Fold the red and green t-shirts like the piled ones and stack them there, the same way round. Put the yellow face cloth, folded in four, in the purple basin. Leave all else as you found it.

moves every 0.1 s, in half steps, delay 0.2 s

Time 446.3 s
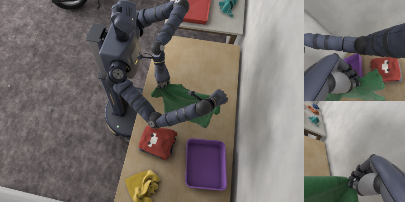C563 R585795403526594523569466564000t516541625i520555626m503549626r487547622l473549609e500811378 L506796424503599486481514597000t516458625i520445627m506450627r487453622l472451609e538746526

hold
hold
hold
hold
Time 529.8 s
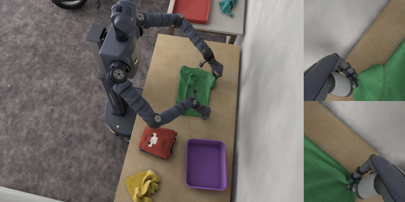C563 R585896424505600499598495483000t515537624i521549625m507550626r487547621l472549609e498822381 L612884496507600494420509559000t515455622i517441626m504445625r487450622l473448609e542820575

R495480501498500492500 L487484502498500496500
R495478501498500492500 L487484502498500496500i502522491
R495480501499500495500 L488486500
R497486501500500496500 L491488499498498499500
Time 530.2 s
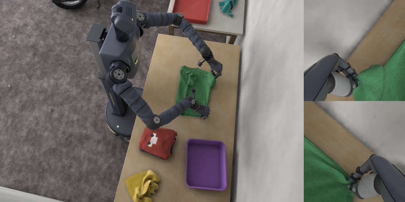C563 R585893424510600498598490483000t515537624i521549625m507550626r487547621l472549609e496822379 L610881496511599493420513559000t515455622i517441626m504445625r487450622l473448609e540820578

R498490499 L493492500497498498500
R497494501499500497500 L496496500
hold
hold
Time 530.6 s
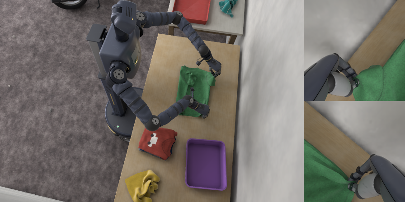C563 R584890424513599498598487483000t515537624i521549625m507550626r487547621l472549609e495821378 L608878496512599491420515558000t515455622i517441626m504446625r487450622l473448609e539820581

hold
hold
hold
R500500500
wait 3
R497498501 L495494501499500497500
R496496500500500496500 L486488504
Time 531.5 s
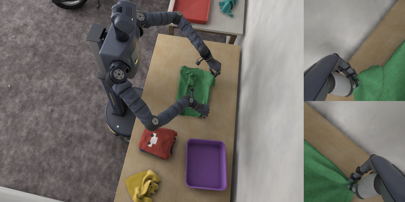C563 R584889424514599498598486483000t515537624i521549625m507550626r487547621l472549609e495822378 L608878496512599491420516558000t515455622i517441626m504445625r487450622l473448609e539820581

R493492500498500492500 L478482506499500495500e490492522
R490492501497502489500 L471478506495498492500
R486492501496502486500 L464480506493498491500
R483492502497500485500 L458482508493498491500
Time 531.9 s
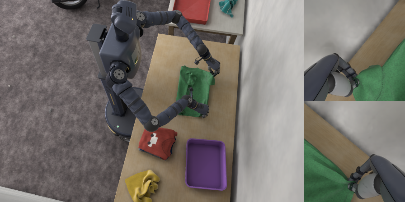C563 R583888424517599497597483483000t515537624i521549625m507550626r487547621l472549609e494822377 L606876496515598490420518558000t515455622i517441626m504445625r487450622l473448609e538819583

R482492503498500483500 L454482508494496490500
R482492503497500482500 L451486508493496489500
R480494502497500482500e480512491 L451490508493496489500
R479496504497500482500e479512492 L451494508493496489500
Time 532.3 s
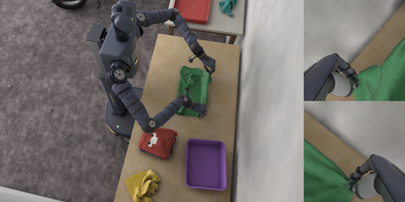C563 R581887424526596495595473483000t515537624i521549625m507550626r487547621l472549609e489825375 L598872498521597486421525556000t515455622i517441626m504445625r487450622l473448609e532821591

R479502504497500482500e477518496 L449502507491496488500
R482504503498500480500e479518497 L449508507491496488500
R482506503497500482500e479522499 L451514508492496486500
R482506503498500483500e478522501 L451518508492496486500
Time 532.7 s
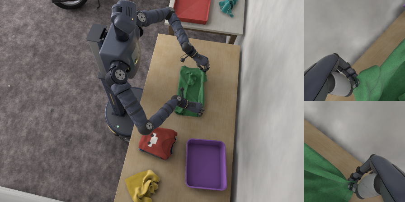C563 R577885425541591492589458484000t515537624i521549625m507550626r487547621l472549609e484828374 L587870499531593480422537551000t515455622i517441626m504445625r487450622l473448609e524825597

R483508502498500483500 L453520509492496486500
R483510502497500485500 L455524509492494486500
R486512501497500485500 L458528508493494489500e461530507
R487514502497500485500 L459534506493494489500e463528504
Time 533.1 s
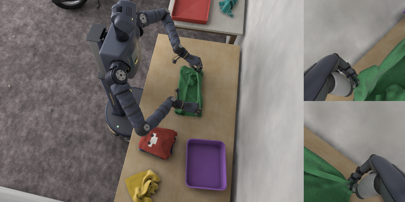C563 R573886426553584491583446485000t515537624i521549625m507550626r487547621l472549609e480832374 L576873501541588476425548546000t515455622i517441626m504445625r487450622l473448609e515831601

R487514502496500486500 L465536505494492487500
R489512503497500489500 L470538503494492487500
R489512503499500490500 L477538503495494488500
R492512502499500490500 L480536502496494491500
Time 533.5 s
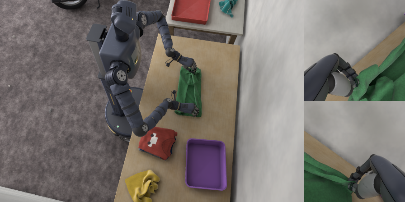C563 R571889426562578489577437486000t515537624i521549625m507550626r487547621l472549609e477836375 L568880503550582473428557539000t515455622i517441626m504445625r487450622l473448609e506838602

R495510501 L487528502497496494500
R497506501499500497500 L493520500498496496500
R500502500 L497510501499498497500
hold
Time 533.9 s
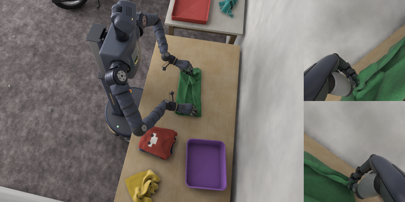C563 R569891426566574488573433487000t515537624i521549625m507550626r487547621l472549609e475839376 L564887503557577473430563534000t515455622i517441626m504445625r487450622l473448609e500844601

hold
hold
L500500500
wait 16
R495500501 L500502500498500499500
R487502502499500497500 L500504500
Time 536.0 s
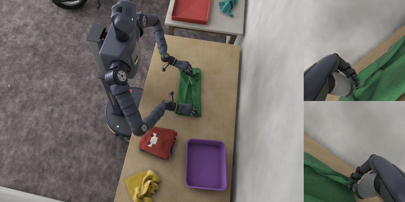C563 R569891426567573488572432487000t515537624i521549625m507550626r487547621l472549609e475839376 L564888503558577473431564533000t515455622i517441626m504445625r487450622l473448609e499845600

R485502503 L500504500499500497500
R484502504499500497500 L502504501
R486502504500500496500 L503504499498498499500
R486502504 L501504498497498498500
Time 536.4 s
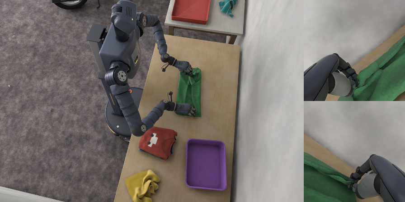C563 R567892427568573488571431487000t515537624i521549625m507550626r487547621l472549609e474840376 L564889503559576472432565533000t515455622i517441626m504445625r487450622l473448609e498846600

R485502503499500497500 L500504500
R486502504 L500504500499500497500
R492502502
L500502500
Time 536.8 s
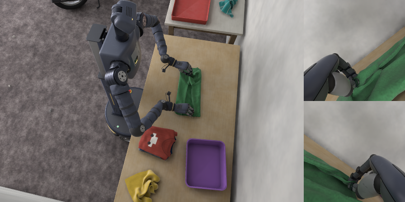C563 R563892428569571487570429487000t515537624i521549625m507550626r487547621l472549609e472841376 L564890503560575472432567531000t515455622i517441626m504445625r487450622l473448609e498846599

hold
hold
R498496499 L498498499t504475486
R497494501t503526489i498488495m497494496r500504501l499504500 L498496499t503484492i503517493m500504497r500496500l499496500
R497494501t501507497i500504500m498505499r500511501l499510501 L497494501t501502500i504504498m500496500r500489500l499490500
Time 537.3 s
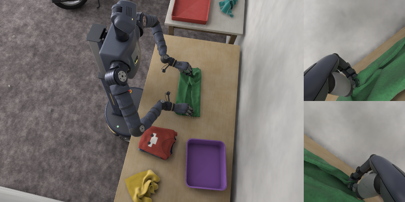C563 R563892428569571487570429487000t515537624i521549625m507550626r487547621l472549609e471841376 L564890503561574472433567531000t515455622i517441626m504445625r487450622l473448609e498847599

R497496501500498500500t501493500i500514500m499512500r500515501l500515500 L497494501t499515502i503495499m500490500r500485501l501489500
R497496501t501490501i502516500m499512500r500511500l500512500e505492496 L497496501t498518503i502493500m500490501r500490500l500491500
R497496501t501487501i501515499m499512500r500508499l501506499 L497496501t498517502i501492500m500492500r500494500l500493500
R498494499t500494501i500506500m499506500r500505499l501505500 L497496501t500507501i500497500m500497500l500495500
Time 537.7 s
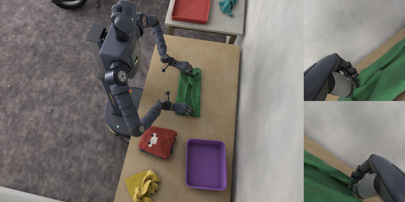C563 R562891428570571488570429488000t514539624i520552626m505553625r487554622l471556610e471841376 L564889503561574472433567531000t517456622i520441625m504443625r487443622l472442609e497847599

R497496501t500499500i500501500 L498496499t500501500
Ri500498500 Lm500501500
L500498500
Ri500499500
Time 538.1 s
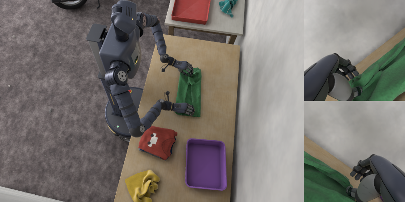C563 R562890428570571488570429488024t515527625i521567625m504566625r487565621l472567610e471840375 L563889503561574472433567531024t515473624i521434625m504434625r487435622l473433609e497846600

hold
R497498501
R493494500 L494494503502502501500
R487488502501500503500 L485486505501502503500
R479480504501502505500 L480478507502500504500e503482515
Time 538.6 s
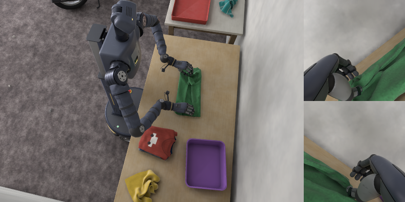C563 R561890428570571488570429488023t515528625i521565625m504566625r487566621l473568610e471840375 L563888503561574472433567531022t515472624i521435625m504435625r487435622l473433609e497846600

R475474504501502505500 L477470507502500504500e504480516
R476472502500500507500 L483468509503500506500e505478519
R480472502501498510500 L490470508502502508500e509476517
R484472500503496511500 L498470508503502506500
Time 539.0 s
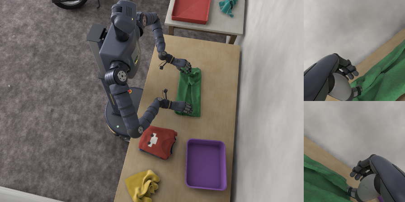C563 R557886429567573488572432487023t515528625i521565625m504566625r487566621l473568610e469838373 L559883505558577473431564533022t515472624i521435625m504435625r487435622l473433609e498843603

R484474500503492511500 L500472507505502508500
R485474498500490512500 L502472508504504509500
R484474495500488512500 L502472508504506509500
R487476495500484512500 L502474508506506510500
